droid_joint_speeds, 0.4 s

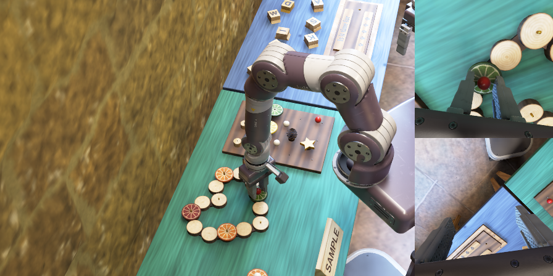R joints 18 9 5 135 0 30 -18, 313 -271 278, 0 0 -100, 0 100 0, 94. L joints 25 24 66 87 2 4 -25, 306 305 35, -1 -1 -100, -4 100 -1, 30. Torso joints 850. Base. Camera -465 890 1376, 57 -33 -75, -56 -83 -7

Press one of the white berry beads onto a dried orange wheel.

[0.00, 0.00, 0.00, 0.00, 0.00, 0.00, 0.00, 0.00, 0.00, -0.09, -0.02, 0.07, -0.01, 0.04, 0.01, 0.68, 0.000, 0.000, 0.000, 0.000]
